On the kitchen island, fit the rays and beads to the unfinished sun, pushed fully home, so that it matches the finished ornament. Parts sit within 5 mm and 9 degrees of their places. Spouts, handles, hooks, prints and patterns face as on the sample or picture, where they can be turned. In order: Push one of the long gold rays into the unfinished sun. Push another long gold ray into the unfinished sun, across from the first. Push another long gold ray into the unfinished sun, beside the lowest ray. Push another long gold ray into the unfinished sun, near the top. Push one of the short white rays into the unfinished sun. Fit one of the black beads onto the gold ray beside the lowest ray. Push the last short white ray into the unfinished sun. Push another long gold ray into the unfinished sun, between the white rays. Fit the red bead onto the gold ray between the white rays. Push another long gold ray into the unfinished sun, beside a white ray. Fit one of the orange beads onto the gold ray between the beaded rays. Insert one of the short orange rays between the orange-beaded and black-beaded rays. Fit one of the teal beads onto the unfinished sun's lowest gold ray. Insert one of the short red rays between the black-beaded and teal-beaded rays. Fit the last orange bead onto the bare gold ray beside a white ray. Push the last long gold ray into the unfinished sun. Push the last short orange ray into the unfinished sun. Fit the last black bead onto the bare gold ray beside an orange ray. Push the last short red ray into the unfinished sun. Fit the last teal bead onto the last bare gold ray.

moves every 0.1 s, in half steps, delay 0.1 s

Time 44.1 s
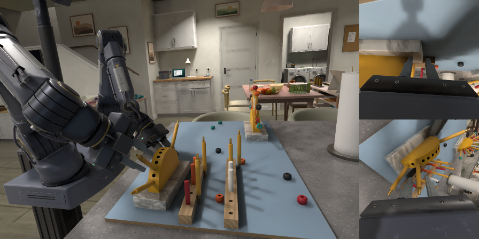C514 R479556372551570551544428554030e395476382 L493580427564568465546502589030e434476487

R489468472
R487454460496498502500
R495454462493496503500
R516468483488494503500
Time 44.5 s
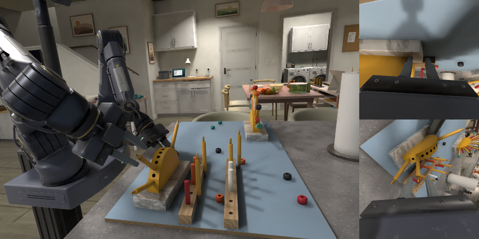C514 R477549365550571550544430556030e394476383 L493580427564568465546502589030e434476487

R539486512483492506500
R557502541474488510500
R568508559468484511500
R568512567468484511500
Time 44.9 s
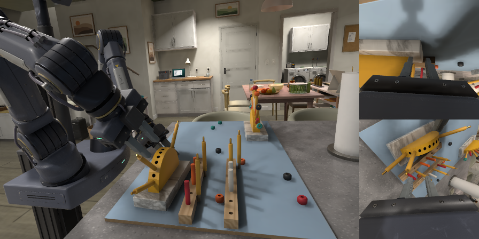C514 R486547369542581542543442569030e397476383 L493580427564568465546502589030e434476487

R565512571468484511500
R560512571467484509500
R558510574467484509500
R558508579468484511500
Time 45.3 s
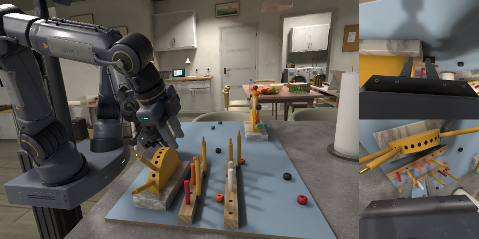C514 R500549384530592525537464586030e407477384 L493580426564568465546502589030e434476487

R554506576468484511500
R553506574468484511500
R547508571469486510500
R539510563477490507500
